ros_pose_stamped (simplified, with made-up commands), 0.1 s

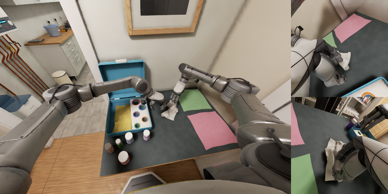R 614 -379 71, 0 1 -100, -62 79 1, 32, tips 15 27 134, 25 74 135, 6 74 135, -11 75 131. L 510 -178 137, 0 0 -100, 4 100 0, 40, tips 14 -23 134, 25 -78 135, 7 -79 135, -12 -80 131. Base. Head -12 46. Camera 136 -19 661, 68 -14 -72, -20 -98 0
right_pose: {position: {x: 0.6137, y: -0.3789, z: 0.0712}, orientation: {x: -0.326, y: 0.945, z: 0.007, w: 0.000}}
right_gripper: {position: 0.0315}
right_thumb: {thumb_x: 0.0146, thumb_y: 0.0267, thumb_z: 0.1341}
right_index: {index_x: 0.0253, index_y: 0.0744, index_z: 0.1354}
right_middle: {middle_x: 0.0062, middle_y: 0.0745, middle_z: 0.1351}
right_ring: {ring_x: -0.0113, ring_y: 0.0750, ring_z: 0.1312}
left_pose: {position: {x: 0.5104, y: -0.1776, z: 0.1367}, orientation: {x: -0.018, y: -1.000, z: 0.000, w: 0.000}}
left_gripper: {position: 0.0396}
left_thumb: {thumb_x: 0.0140, thumb_y: -0.0227, thumb_z: 0.1338}
left_index: {index_x: 0.0246, index_y: -0.0783, index_z: 0.1352}
left_middle: {middle_x: 0.0065, middle_y: -0.0787, middle_z: 0.1351}
left_ring: {ring_x: -0.0115, ring_y: -0.0795, ring_z: 0.1314}
base: {forward: 0.0000, left: 0.0000, turn_left: 0.000}
head: {pan: -0.202, tilt: 0.799}

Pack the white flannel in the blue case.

right_pose: {position: {x: 0.6121, y: -0.3818, z: 0.0623}, orientation: {x: -0.387, y: 0.922, z: 0.006, w: -0.002}}
right_thumb: {thumb_x: 0.0144, thumb_y: 0.0263, thumb_z: 0.1346}
right_index: {index_x: 0.0252, index_y: 0.0744, index_z: 0.1354}
right_middle: {middle_x: 0.0063, middle_y: 0.0744, middle_z: 0.1352}
right_ring: {ring_x: -0.0113, ring_y: 0.0749, ring_z: 0.1313}
left_pose: {position: {x: 0.5104, y: -0.1777, z: 0.1367}, orientation: {x: -0.018, y: -1.000, z: 0.000, w: 0.000}}
left_gripper: {position: 0.0390}
left_thumb: {thumb_x: 0.0138, thumb_y: -0.0228, thumb_z: 0.1338}
